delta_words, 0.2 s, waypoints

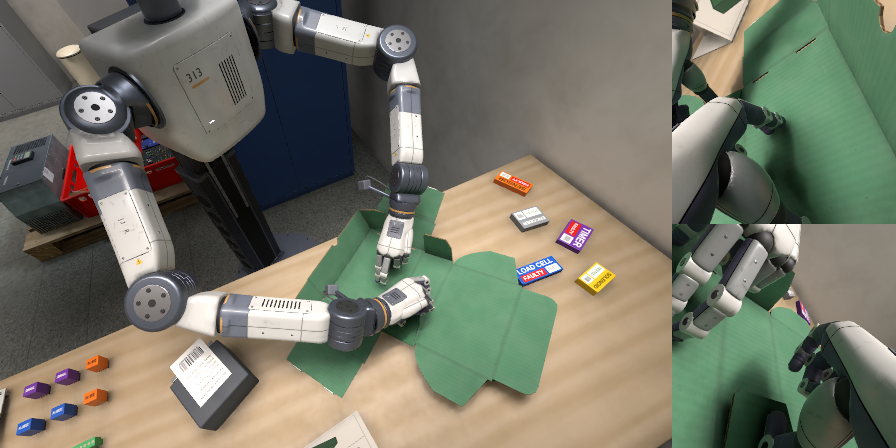R 113 693 276, 48 88 1, 67 -37 64, 26, tips 17 19 106, 16 76 107, 6 44 74, -10 40 66, -21 39 60. L 59 712 409, 2 100 -4, 38 3 92, 96, tips 15 13 123, 24 -105 125, 6 -107 125, -10 -40 66, -21 -39 60. Base. Camera 726, -8 79 60, 99 11 0

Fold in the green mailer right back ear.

R left 18 up 33 near 8 tipaway 0 open 1t499500501i500500500m500500500r500500499l500500500 L down 16 away 1 tipaway 1 close 8t502493502i500500500m498494500r500500500l501500500 B500500500
